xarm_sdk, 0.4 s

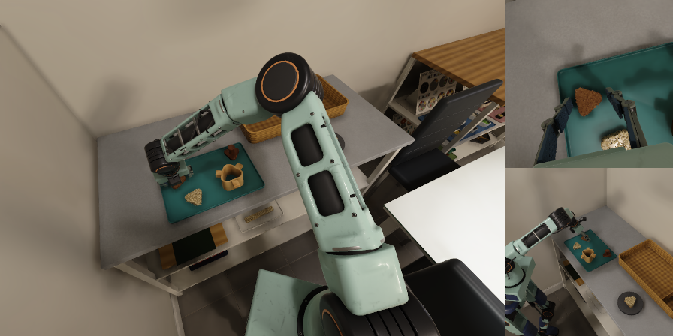R 363 535 32, 33 29 -90, 65 -76 0, 77. Camera -8 153 695, 58 15 -80, 24 -97 0
arm.set_servo_cartesian([362.9, 535.5, 32.2, -179.9, -25.8, 40.8])
arm.set_gripper_position(476)

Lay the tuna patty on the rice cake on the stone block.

arm.set_servo_cartesian([363.0, 535.6, 32.1, -179.9, -25.9, 40.7])
arm.set_gripper_position(345)
